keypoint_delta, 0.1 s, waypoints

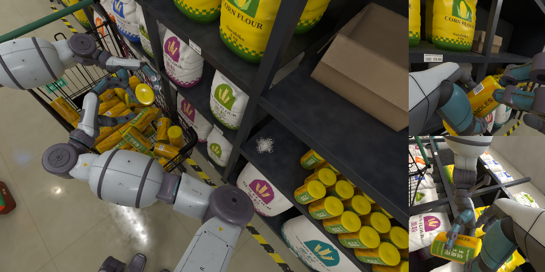R -249 566 417, 67 44 60, -25 -63 73, 80, tips 21 7 153, 30 108 155, 5 108 155. L -198 619 486, 44 67 -60, -89 26 -37, 51, tips 21 -19 153, 30 -92 154, 5 -88 155. Base. Camera 1675, 1 89 46, 100 -2 0

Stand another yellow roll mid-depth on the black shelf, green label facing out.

R501501500499496503501503497t500499500i500500500m500501500 L503498498515495505489502495t499479496i500503499m501514495 B500500500
